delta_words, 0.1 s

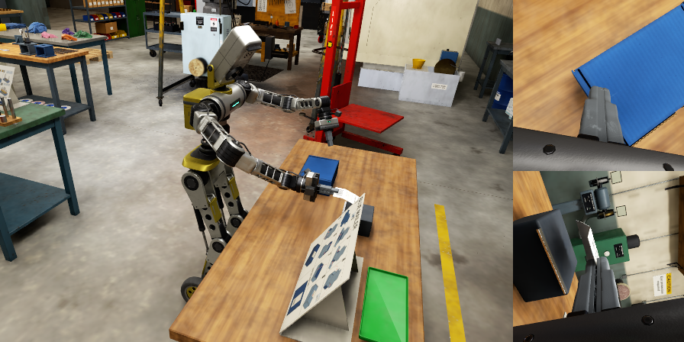R 345 751 1267, 94 0 -34, 0 -100 0, 0. L 397 727 1691, 22 86 -45, -90 1 -43, 0. Base. Camera 887, 2 47 88, 100 -4 0

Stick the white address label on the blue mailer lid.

R left 16 away 34 tipaway 0 L right 0 B500500500
